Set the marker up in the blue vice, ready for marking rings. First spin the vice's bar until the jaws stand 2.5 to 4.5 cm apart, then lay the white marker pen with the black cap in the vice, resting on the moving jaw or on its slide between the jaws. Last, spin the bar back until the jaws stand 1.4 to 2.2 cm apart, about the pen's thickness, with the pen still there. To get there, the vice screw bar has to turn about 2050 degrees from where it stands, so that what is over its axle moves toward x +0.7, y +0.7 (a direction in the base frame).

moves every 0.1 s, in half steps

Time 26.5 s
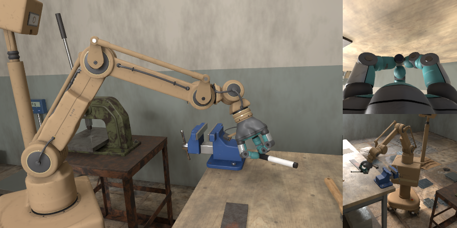C514 R565590462537586465591474532010t500481607i517510609m493504599e444510476

R464486505500464498500i484491483
R464486507500464500500i484491482m501499499
R466486507500462500500
R466486505500462500500
R466486505500464500500m500500501
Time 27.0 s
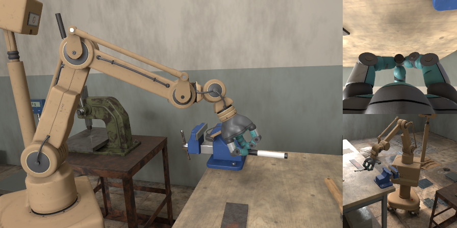C514 R555586464547586480575474561008t500481607i517510609m495503598e431502474

R466486505502464500500
R466488507502462500500t500508494i486492484m498501502
R466486505500462500500t500506496i488493487m497502503
R466486505500462498500t500505497i489494489m495503504
R466486507500462498500t500507496i488493487m498501502
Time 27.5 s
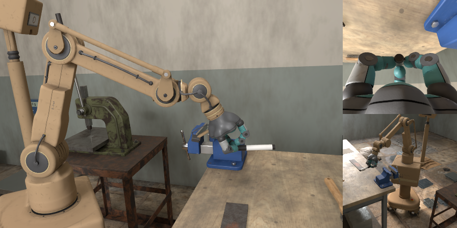C514 R546583466551586497549473583011t500481608i517510609m492505601e420498472

R466488507500462500500t500504498i491495491m496502503
R466488505500464500500i492496492
R466488505500464500500t500505496i490495490m499501501
R464488505500462500500t500503498i492496493m498501502
R466490505500462500500t500504497i492496492m499501501
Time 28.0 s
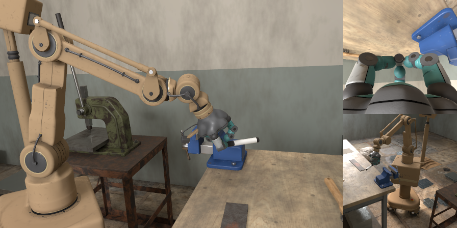C514 R537580468549586515518474595014t500480609i517510610m489506604e412495471

R466494503500462500500i492496492
R464496503500462500500t500504498m499501501
R464498503500462498500t500504497i492496492
R464498501500462498500i492496492
R464500501500462500500t500506496i490495490m502499498
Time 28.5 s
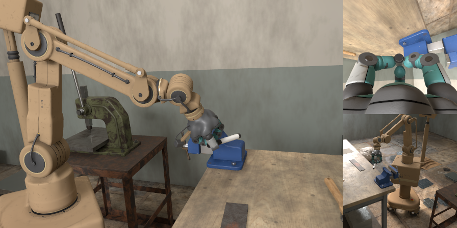C514 R527579468542585530484474595014t500480609i517510610m488507605e407494470

R464502501500462500500t500505497i491495491m501499499
R464502501500464500500t500505496i490495490m502499498
R464502499500464500500t500504497i492496492m499500500
R464504501500462500500i493496493m498501502
R464504499500462500500t500503498m498501502
